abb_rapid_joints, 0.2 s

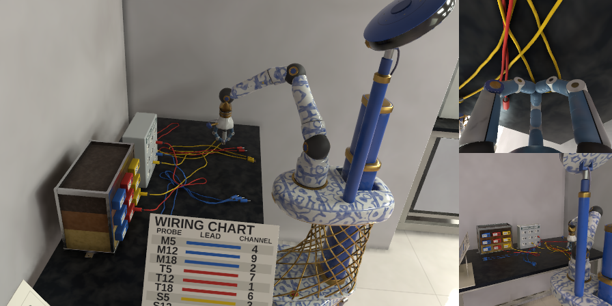R joints 82 43 56 101 138 -60 -95, 406 -323 23, 0 -3 -100, -8 -100 3, 1, tips 0 -8 133, 8 4 133, -7 5 132. Torso joints 468. Base. Camera 710 1411 990, -17 -85 -50, -99 15 7
MoveAbsJ [82.3,42.5,56.4,100.5,137.5,-59.5,-95.3], vmax, fine, tool0;
g_MoveTo 0.8;
Set_thumb [0.0,-8.3,132.5];
Set_index [7.8,3.8,132.8];
Set_middle [-6.6,4.8,132.2];
Set_torso [468.1];
Set_base [0.0,0.0,0.0];

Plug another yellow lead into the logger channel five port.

g_MoveTo 0.0;
Set_thumb [0.0,-1.4,127.6];
Set_index [-2.1,-1.2,124.9];
Set_middle [1.4,-0.2,125.9];
